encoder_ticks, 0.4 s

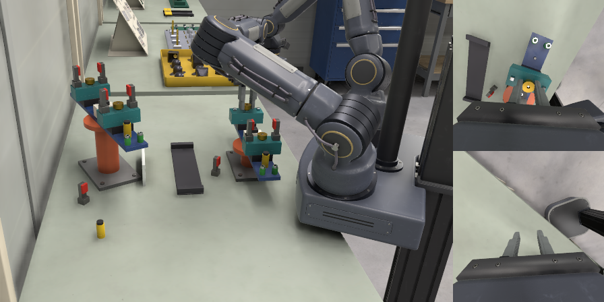R joints 11 20 -12 110 -21 44 -82, 393 -360 972, 0 0 -100, -96 27 0, 36. L joints -11 69 60 87 -66 83 -138, 387 -125 1005, 0 0 -100, -71 -71 0, 23. Torso joints 577. Base. Camera -13 1175 1536, 30 -84 -45, -93 -35 4
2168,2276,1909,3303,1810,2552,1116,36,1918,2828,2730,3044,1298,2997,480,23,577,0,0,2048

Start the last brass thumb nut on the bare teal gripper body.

2168,2276,1909,3303,1810,2552,1116,36,1917,2826,2725,3046,1302,2992,507,38,577,0,0,2048
